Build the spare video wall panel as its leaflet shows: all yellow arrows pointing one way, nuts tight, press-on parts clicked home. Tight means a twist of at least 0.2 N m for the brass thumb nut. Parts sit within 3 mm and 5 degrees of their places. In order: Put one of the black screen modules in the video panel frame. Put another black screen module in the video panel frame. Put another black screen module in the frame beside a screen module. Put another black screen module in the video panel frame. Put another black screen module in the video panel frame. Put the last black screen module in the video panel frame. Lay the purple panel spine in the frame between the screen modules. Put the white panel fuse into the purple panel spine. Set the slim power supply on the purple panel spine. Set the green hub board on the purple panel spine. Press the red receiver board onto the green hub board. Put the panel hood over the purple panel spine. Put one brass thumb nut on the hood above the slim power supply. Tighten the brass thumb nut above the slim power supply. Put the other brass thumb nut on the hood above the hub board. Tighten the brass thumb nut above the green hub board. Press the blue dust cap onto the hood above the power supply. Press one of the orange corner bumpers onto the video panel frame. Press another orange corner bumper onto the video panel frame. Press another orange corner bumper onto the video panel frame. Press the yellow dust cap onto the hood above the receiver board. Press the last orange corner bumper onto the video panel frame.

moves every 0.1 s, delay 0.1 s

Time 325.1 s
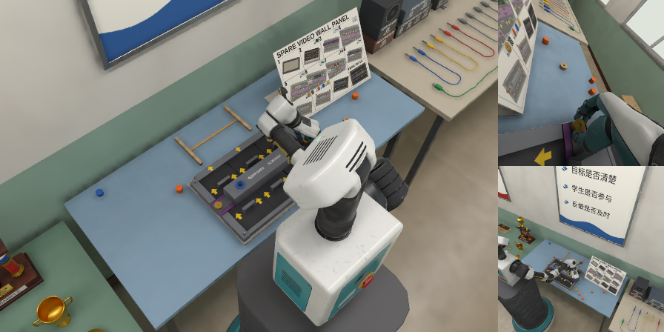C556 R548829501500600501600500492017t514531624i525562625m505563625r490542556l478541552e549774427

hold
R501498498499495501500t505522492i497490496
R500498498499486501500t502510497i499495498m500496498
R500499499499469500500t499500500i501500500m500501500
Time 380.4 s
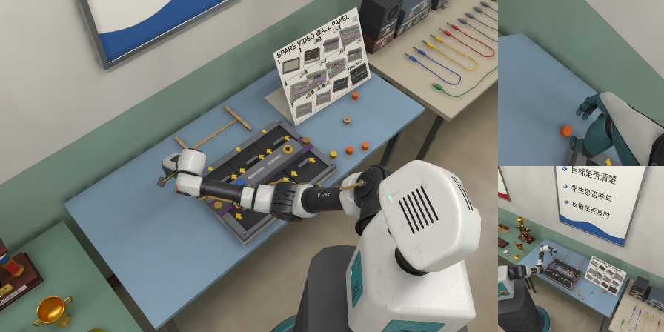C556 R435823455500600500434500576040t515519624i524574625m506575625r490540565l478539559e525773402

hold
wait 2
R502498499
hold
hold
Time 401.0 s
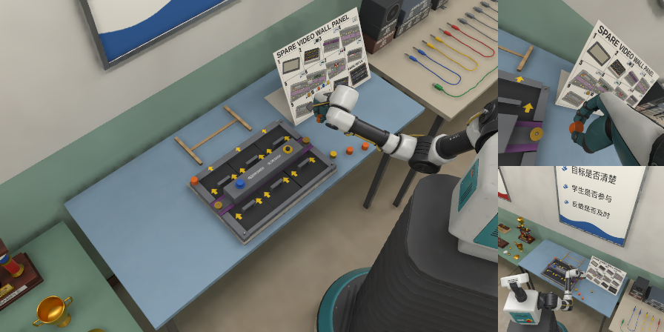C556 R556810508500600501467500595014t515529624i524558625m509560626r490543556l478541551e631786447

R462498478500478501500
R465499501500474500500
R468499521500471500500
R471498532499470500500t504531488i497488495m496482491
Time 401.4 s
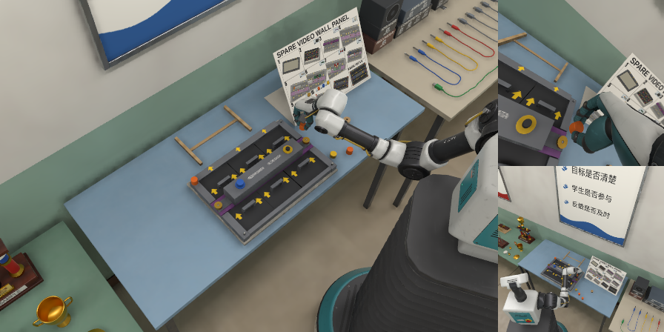C556 R541810506500600501436500577014t515529624i524558625m509560626r490543556l478541551e623783449

R473498537500470501500
R473497538500470501500
R477505533500473501500
R482519526500480501500
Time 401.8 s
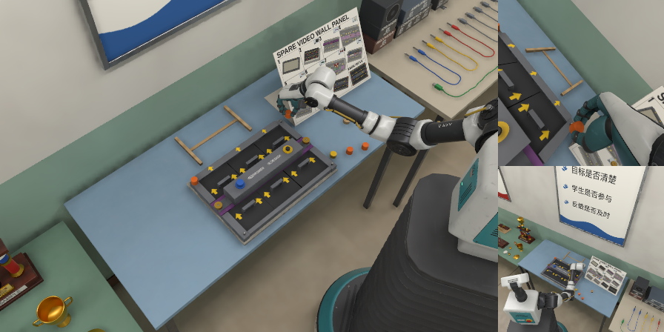C556 R529811521501600500410501543014t515530624i523558625m507560626r490543556l478541551e614771463

R491529515500488501500
R498526506
R502518502501499501500
hold
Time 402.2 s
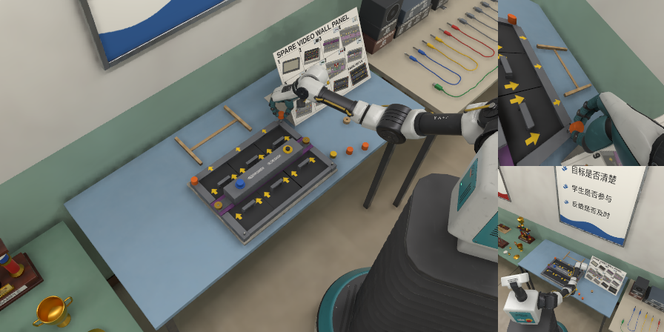C556 R526823526500600500406500533014t515530624i523558625m507560626r490543556l478541551e608766465

hold
hold
hold
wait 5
R501501498
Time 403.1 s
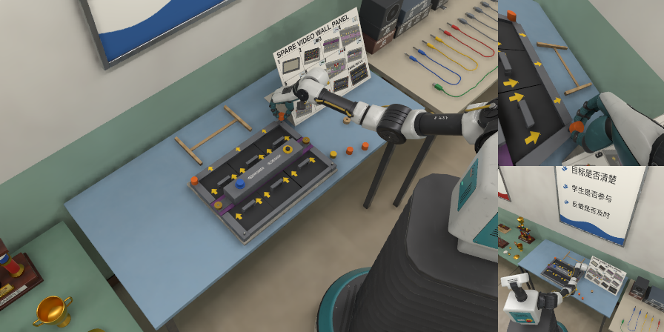C556 R527823526500600500406500533014t515530624i523558625m507560626r490543556l478541551e608766465

R501504497m498482490
R501504497
R501502498
R501502498t500523492i499490496m503488494l500501499
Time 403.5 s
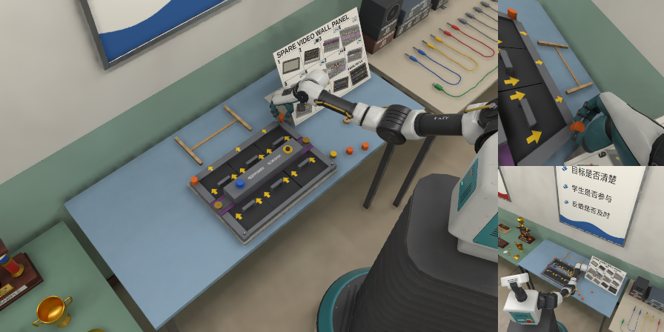C556 R527825526500600500406500533012t517531624i523558625m502558625r490543556l478541551e608766465

R500502498t498520493i499491497
R500502499i499492497
R501502499m500486493
hold
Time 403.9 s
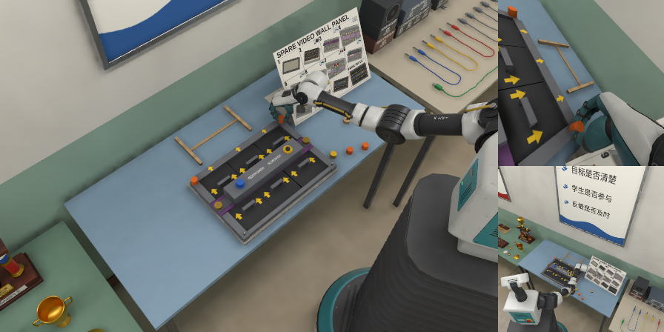C556 R527827525500600500406500533014t516530624i524558625m506560625r490543556l478542550e607766465

Rt499523492m500485492
hold
Rt499524492i498491497
Rt500524491m499484492
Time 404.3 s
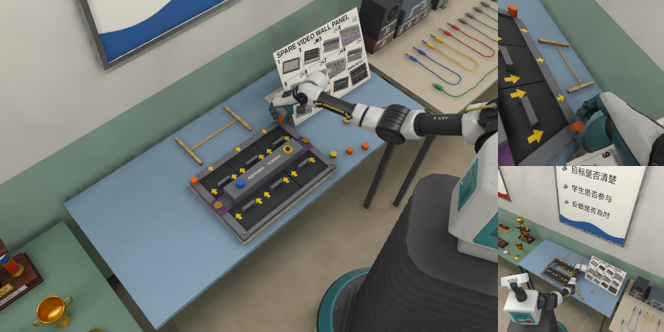C556 R527827526500600500406500533014t515530624i524558625m507560626r490543556l478542550e607766464

R501498499t500525491m498483491
R501500499t501526490
R501502499
R501506499t501529488i497489496m501482490
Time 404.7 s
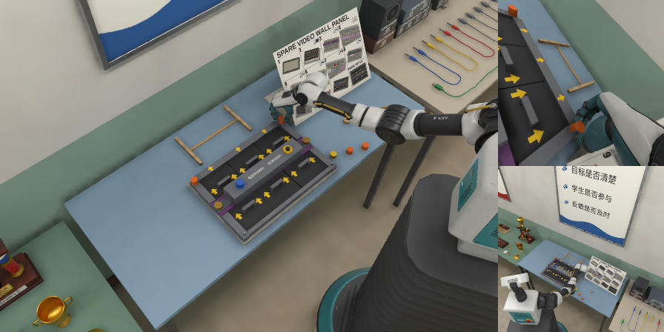C556 R527828525500600500406500533013t515530624i524557625m504559625r490543556l478542550e607765464

R501508500
R501511499t501530488
R502512499i498490496
hold
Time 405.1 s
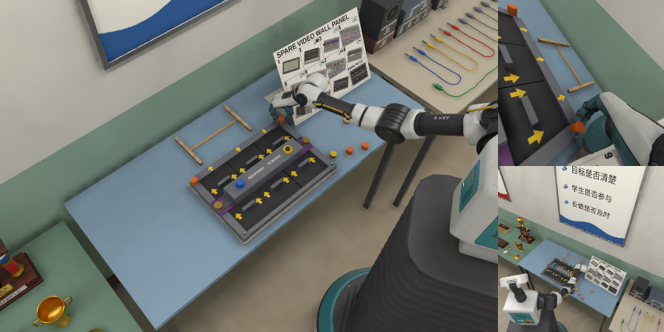C556 R526829525499600501406498533014t515529624i524556624m507559624r490543556l478542550e605764465

R502508499t504532487i497489495m499485493
R502504499
R502500499
R502496499
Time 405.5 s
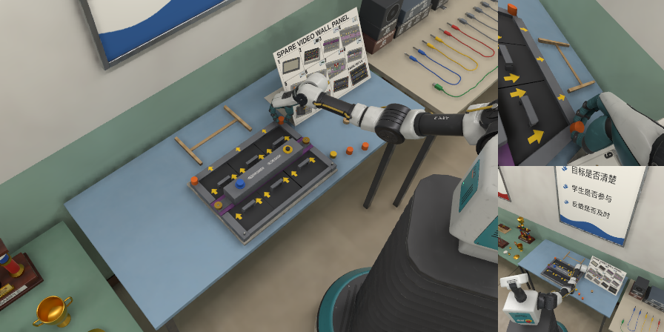C556 R527828525499600501406499533014t516529624i524557624m507559625r490543556l478542550e606765465

R501494499
hold
hold
hold
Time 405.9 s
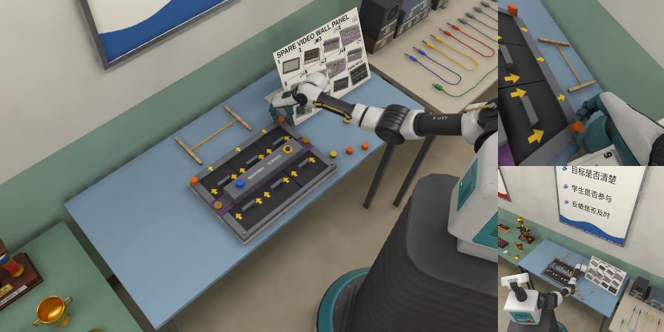C556 R527828525500600500406500533014t516530624i524557625m507560625r490543556l478542550e607766464

Rt501516495i498493497m499491496
Rt500499500i500499500m500499500
Rt500498500i500502500m500502500
R501495499t500496500i500504500m500504500
Rt500492499i500512500m500512499r500499502l500499501
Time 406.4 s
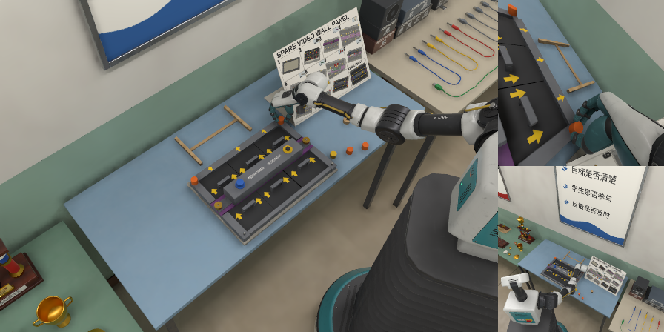C556 R526827526500600501406499533020t516526624i525560625m507562626r490543556l478542550e607766465

Rt499489499i499516500m500513499r500497504l501497503
Rt499494500i499511500m500509500r500499505l500498503
Rt500499500m499503500r500499503l501499506
Rr500500502l501499505
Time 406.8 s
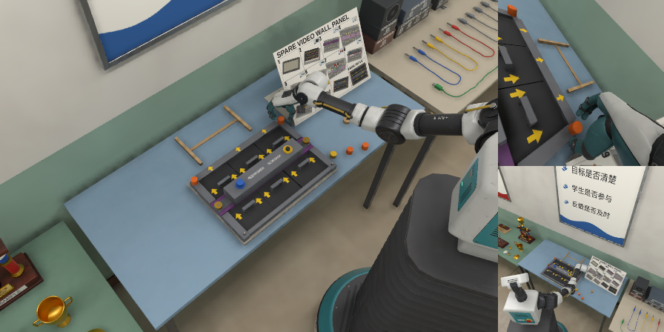C556 R527827526500600500406500533041t515518624i524574625m507574625r490541561l478540555e607766465

Rt500501500r500500502l501500502
R501493498r500500502l500500502
R501484498r500500502
R502473499r500500502
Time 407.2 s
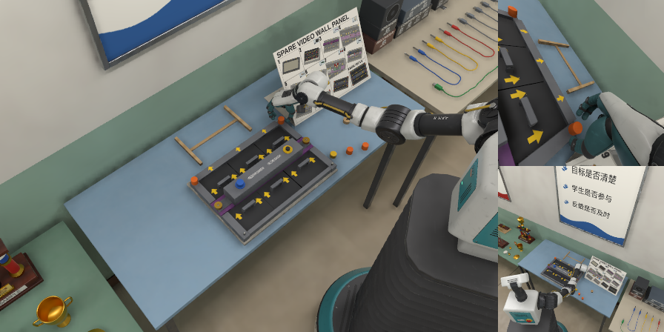C556 R527825525500600500406500533040t515519624i524574625m506574625r490541563l478539558e608766465

R502464498r500500502l500500501
R511466494r500500502
R526477487
R540488481
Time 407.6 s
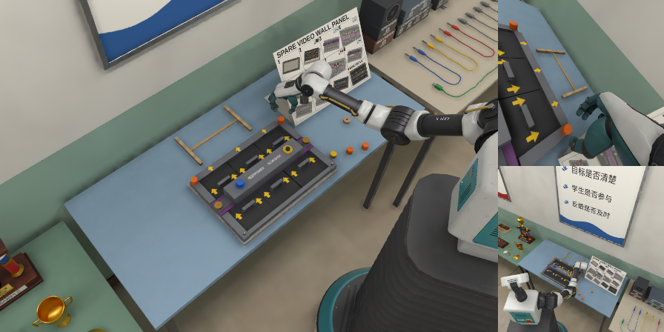C556 R531813523500600501406499533040t515519624i524574625m506574625r490541565l478539559e617771466

R546495478
R548498476
R548500477
R548500477
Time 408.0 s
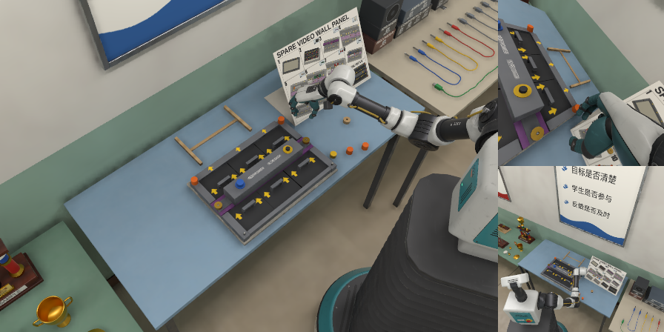C556 R551812514499600501406499533040t515519624i524574625m506574625r490541566l478539559e642778467

R548500476
R548499476
R548499476
R544499478
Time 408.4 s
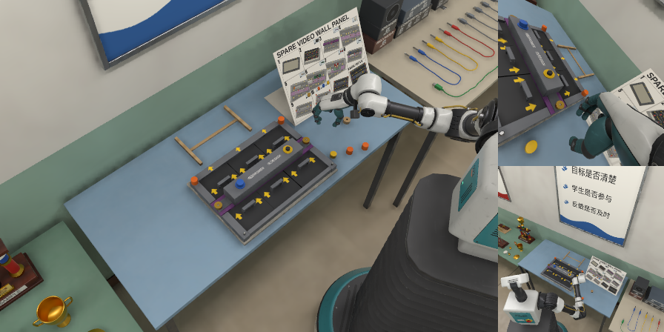C556 R571812505499600501406499533040t515519624i524574625m506574625r490541566l478539559e670772473

R539500481
R534500484
R528507484
R522519485
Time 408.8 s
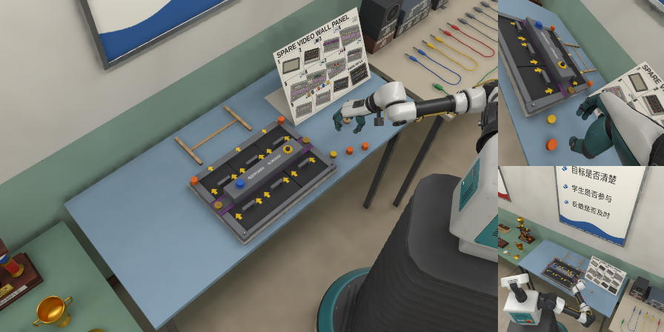C556 R586813497499600501406499533040t515519624i524574625m506574625r490541566l478539559e688750483

R515526491
R507526496
R501518499
R499508499
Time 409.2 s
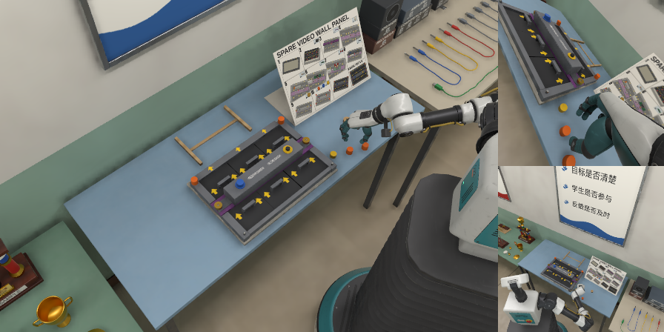C556 R590823495499600500406499533040t515519624i524574625m506574625r490541566l478539559e691760473

hold
hold
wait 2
R498499499
R497500499
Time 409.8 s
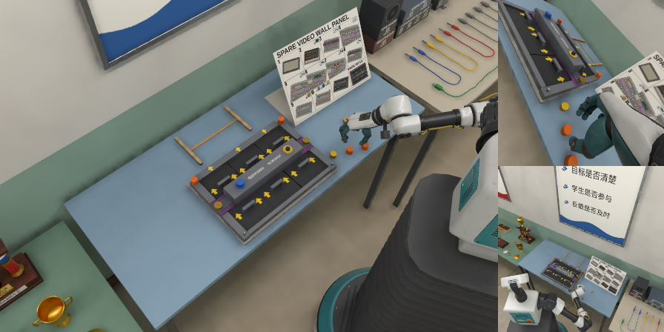C556 R590823495500600501406499533040t515519624i524574625m506574625r490541566l478539559e691761473

hold
hold
hold
R499508501499500500500
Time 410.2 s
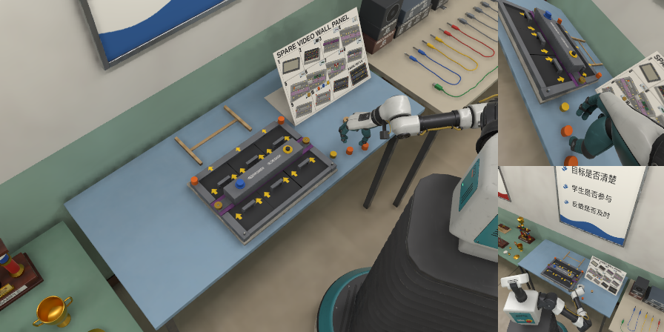C556 R590824495500600500406500533040t515519624i524574625m506574625r490541566l478539559e691762472

R498517502
R498523501
R499523500
R499520500
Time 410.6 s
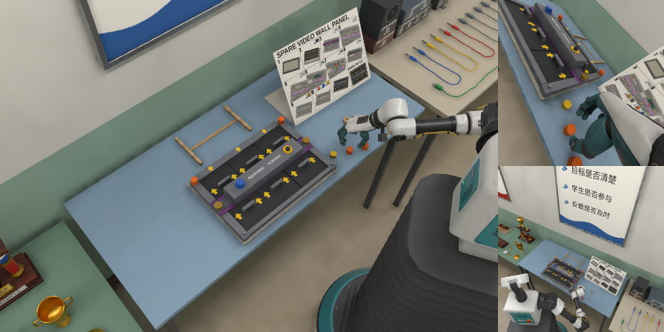C556 R589831496500600499406500533040t515519624i524574625m506574625r490541566l478539559e688770465

R499516500
R499509499
hold
hold
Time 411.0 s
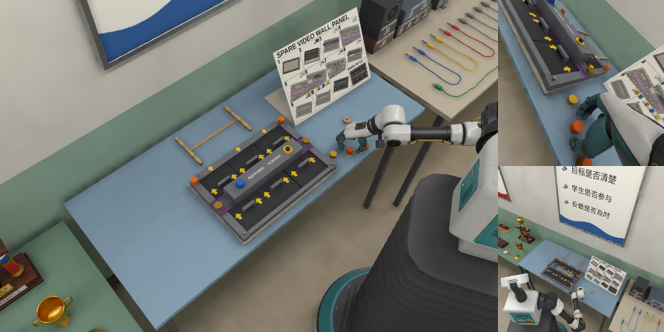C556 R589837496500600499406500533040t515519624i524574625m506574625r490541566l478539559e686773461

hold
Rt500504500i500497500m500496500
hold
Rt500504500i500496500m500496500
Rt500503500i500497500m500496500
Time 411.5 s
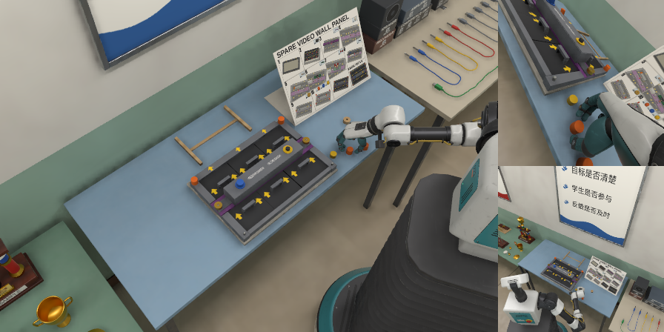C556 R589837496500600500406500533033t515522624i524571625m506570625r490541566l478539559e686773461

Rt500503500i500497500m500496500
Rt500503500i500497500m500496500
Rt500503500i500497500m500496500
Rt500503500i500497500m500496500
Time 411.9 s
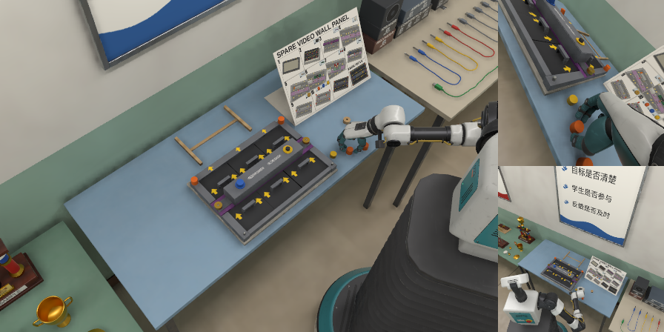C556 R589837496500600500406500533025t515526624i524567625m506565625r490541566l478539559e686773461

Rt500503500i500497500m500496500
Rt499498500i500497500m500496500
Ri500502500m500496500
Rt500505499i500499500m500498499
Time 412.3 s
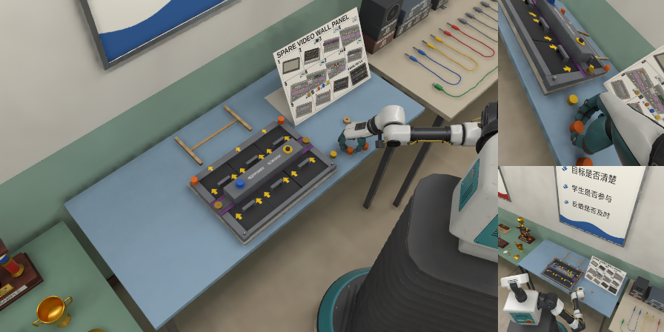C556 R589837496500600500406500533022t515525624i524564625m506560625r490541566l478539559e686773461

Rt501516496i499495498m500495497r500500498l501500498
Ri499494499r500500497
R500494499t500511497m500493497l501501497
R500486499t500513497i499495499m499490496r500500497
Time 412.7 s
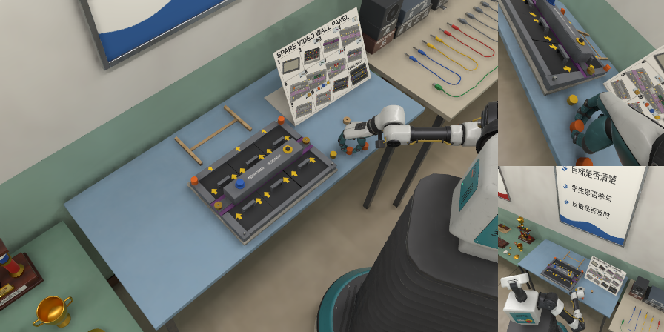C556 R589837496500600499406500533016t516530623i523562625m506562625r490541563l479540557e686773462

R499475500t500516495i499493498m499488495r500500497l500500498
R499466500t501518495l500500498
R494464494t501519494i499492498m500488495r500500497l500500498
R484470483l500501498
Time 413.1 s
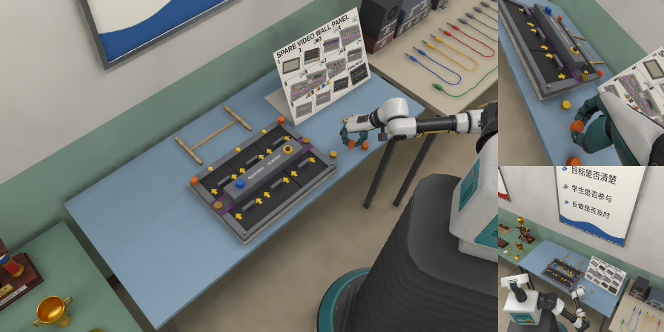C556 R589825495500600500406500533015t516531624i523561625m506561625r490541560l479540554e689763471

R475480474t500519494r500501497l500501498
R470490468l500501498
R468497466l500501498
R468499467r499501499
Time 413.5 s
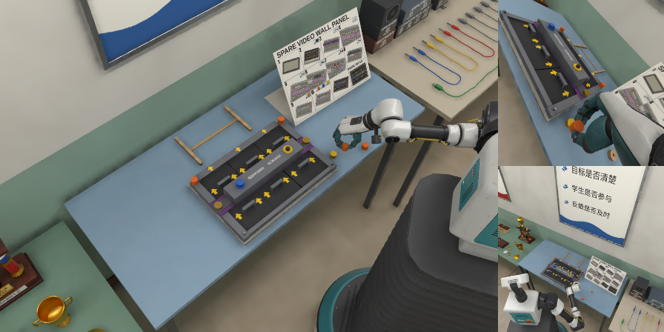C556 R577819483499600500406500533015t516530624i523561625m506561625r490541557l478541552e677782454

R475502474
R485509484
R493511492
hold
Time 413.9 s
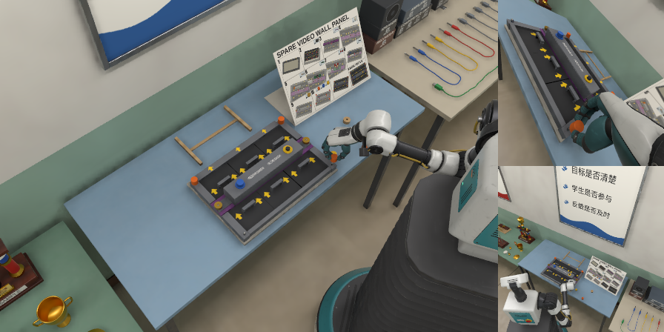C556 R570823476500600499406500533015t516530624i523561625m506561625r490542556l478542551e665790439

R500500499
hold
hold
R498503499
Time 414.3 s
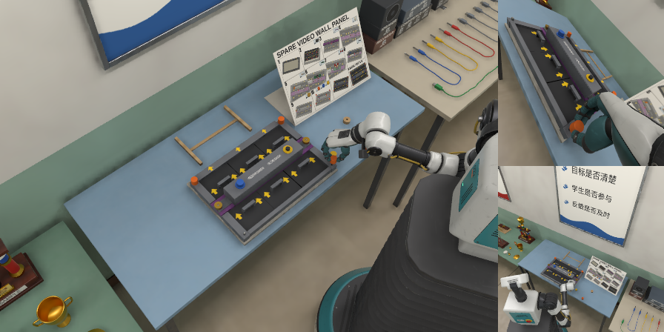C556 R570823476500600500406500533015t516530624i523561625m506561625r490542556l478542551e665790438

R498506500
R499505500
R499503499
R499503499
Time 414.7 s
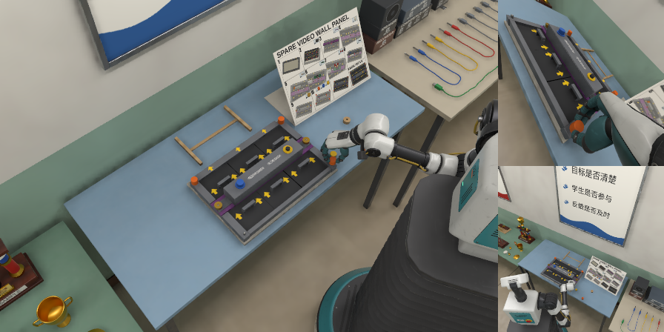C556 R570825476500600500406500533015t516530624i523561625m506561625r490542556l478542551e665790437

R499503499
R500503499
R500504499t499521493i499492497r500501499
Rt499519494i499493497
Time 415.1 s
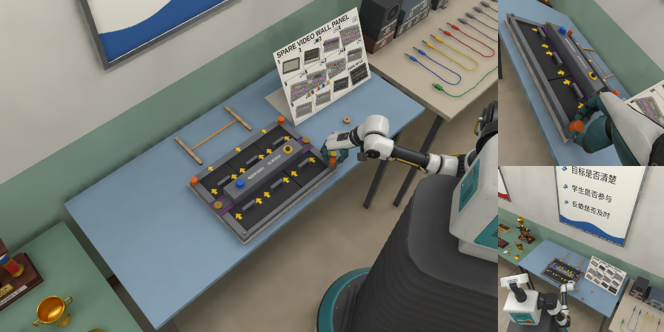C556 R570827476500600499406500533015t515530624i523561625m506561625r490542556l478542551e665790437

hold
hold
R499500499
R499502499
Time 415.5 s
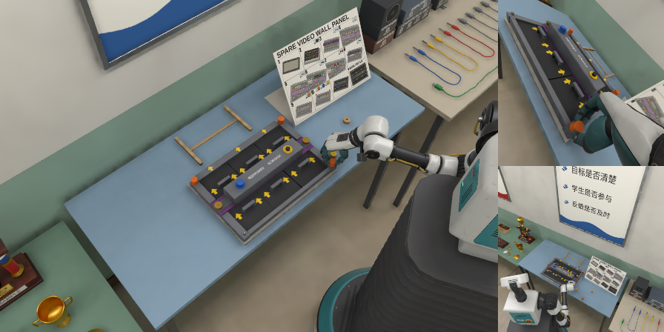C556 R570828476500600499406500533015t514530624i523560624m506560625r490543556l478542551e665790437

R499505499
R500508499
R500511500t502523492i499493498m499487495
R500513500t502526490i499492497m499486494
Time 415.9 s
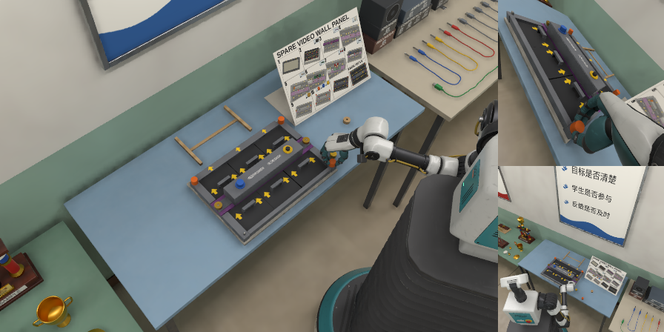C556 R570829476499600500406499533015t514529624i523560624m506560624r490543556l478542551e665791436

R500513500t504530488i499490497
R500511500
R500507500
R500502500
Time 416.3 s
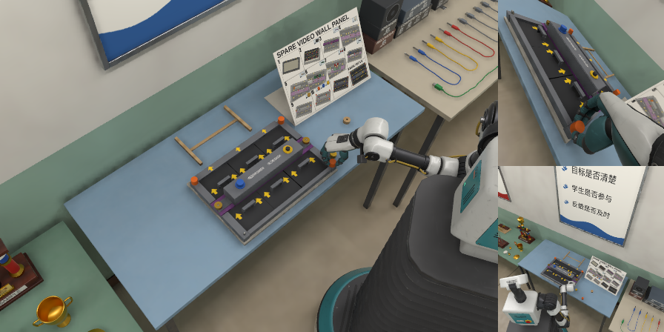C556 R570829476499600500406499533014t515530624i524559624m506559624r490543556l478542551e664791436

R500499499
R499496499
R499496499
R499496499
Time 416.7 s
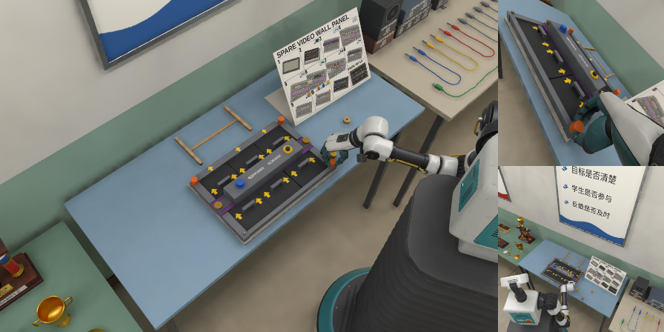C556 R570828476500600499406500533014t515530624i524560624m506560625r490543556l478542551e665791437

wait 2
Rt501515496i499494498m500492497
Rt500500499i500499500m500499500
Rt500498500i500502500m500502500
Rt500497500i500504500m500504500
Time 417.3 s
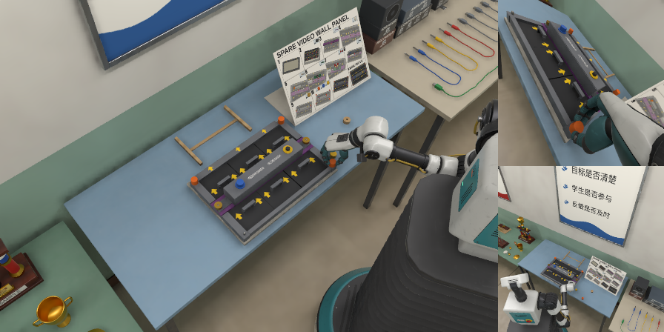C556 R570828476499600500406500533018t515527624i524560625m506561626r490543556l478542551e665791436

Rt500492500i500512500m500512499r500499502l500499501
Rt500490500i500512501m500512500r501497503l500500503
Rt500493500r500498506l500499503
Rt500498500r500499504l501498506
